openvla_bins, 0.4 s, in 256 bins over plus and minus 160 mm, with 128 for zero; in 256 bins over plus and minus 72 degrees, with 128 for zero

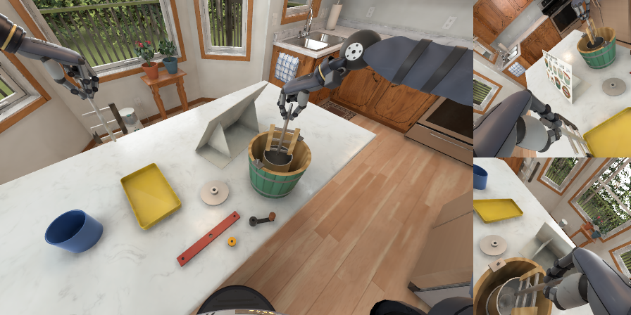R 162 -132 544, 0 65 76, -84 -41 35, 2, tips 15 37 124, 23 53 125, 7 55 126, -10 43 56, -22 42 51. L -411 -177 478, 0 67 74, -77 47 -42, 1, tips 16 -37 124, 24 -51 126, 7 -56 125, -10 -43 56, -22 -42 51. Base. Head -2 48. Camera 664, 0 -67 -74

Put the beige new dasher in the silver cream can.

128 137 137 135 130 126 1 128 128 128 129 129 128 128 128 128 128 128 128 128 128 128 128 128 128 128 128 128 0 128 128 128 128 128 128 128 128 128 128 128 128 128 128 128 128 128 128 128 128
